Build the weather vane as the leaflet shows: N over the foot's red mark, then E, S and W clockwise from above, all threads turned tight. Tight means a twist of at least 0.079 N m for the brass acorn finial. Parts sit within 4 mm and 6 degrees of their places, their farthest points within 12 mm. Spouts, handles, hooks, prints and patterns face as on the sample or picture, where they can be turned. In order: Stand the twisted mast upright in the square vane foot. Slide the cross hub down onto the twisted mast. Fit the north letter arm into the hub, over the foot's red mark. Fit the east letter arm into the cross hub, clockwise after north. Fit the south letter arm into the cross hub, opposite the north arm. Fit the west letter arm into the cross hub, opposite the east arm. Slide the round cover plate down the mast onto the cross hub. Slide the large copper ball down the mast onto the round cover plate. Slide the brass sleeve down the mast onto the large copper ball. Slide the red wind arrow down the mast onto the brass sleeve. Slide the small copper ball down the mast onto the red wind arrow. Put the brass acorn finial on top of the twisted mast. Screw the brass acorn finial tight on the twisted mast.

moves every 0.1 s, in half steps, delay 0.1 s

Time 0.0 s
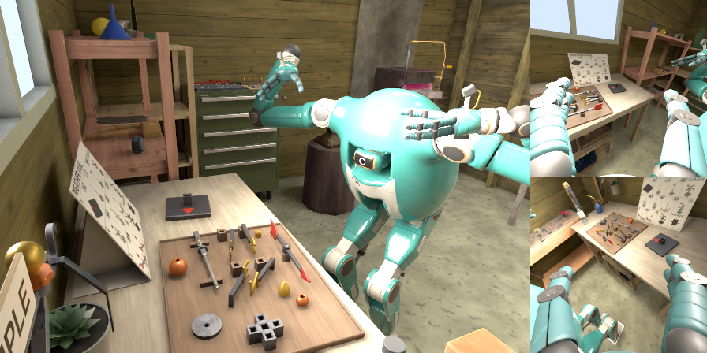C522 R515550562479550416408520535126t500425646i512574647m488574647e497587630 L585549455404507527526490596126t500575645i512426647m488426647e703588442

hold
B500499497
B501498488
B502497475
B503495463
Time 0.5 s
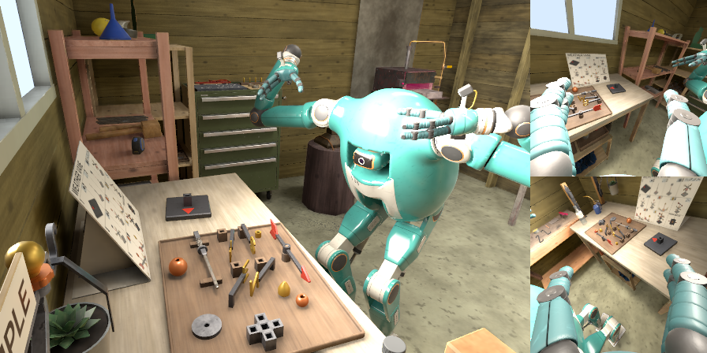C522 R515550566476550417410520538126t500425646i512574647m488574647e500587635 L581549457405507531530490595126t500575645i512426647m488426647e698588439

B503492452
B504491443
B504490436
B505489430
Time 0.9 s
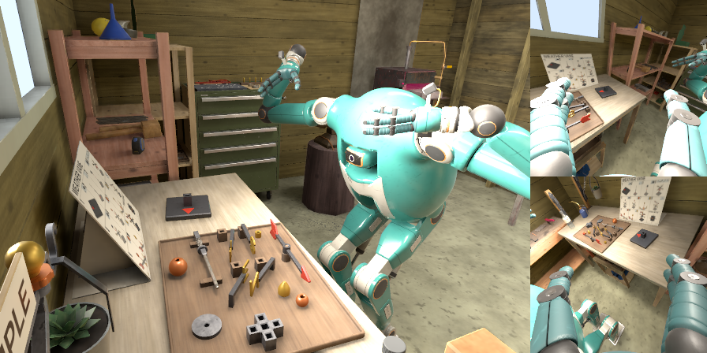C522 R515550585463550422417520553126t500425646i512574647m488574647e512587656 L562549466412507546546490588126t500575645i512426647m488426647e674588429

B505489426
B505488424
B505488424
B505489427
